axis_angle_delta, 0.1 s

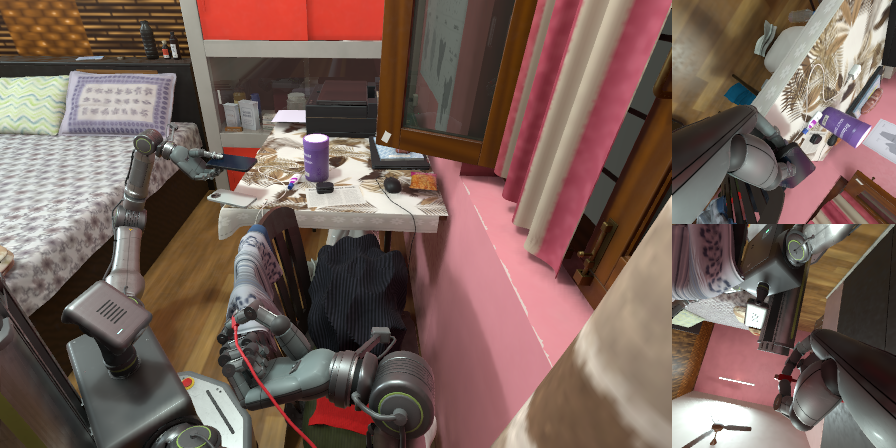R 192 -377 1023, -26 79 56, -57 34 -75, 0, tips 21 47 127, 23 70 129, 7 53 75, -12 51 67, -26 49 61. L 551 421 883, 54 -82 17, -36 -5 93, 4, tips 18 -42 148, 24 -66 149, 5 -63 148, -15 -58 142, -32 -61 129. Camera 72 -736 1400, 55 63 -55, 75 -66 0

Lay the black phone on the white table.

right position: 0.0 0.0 0.0; rotation: 0.74 -0.33 0.58 0.1; thumb: 0.3 1.7 -1.0; index: 0.2 -1.9 -1.2; middle: 0.0 0.0 0.0; ring: 0.0 0.0 0.0; little: 0.1 0.0 0.1
left position: 3.3 4.3 -5.0; rotation: -0.15 0.59 0.80 8.8; gripper: 0.0; thumb: -0.5 -3.5 -1.6; index: -0.1 1.8 -0.8; middle: 0.0 0.7 -0.3; ring: 0.2 0.8 -0.4; little: 0.0 0.0 0.0
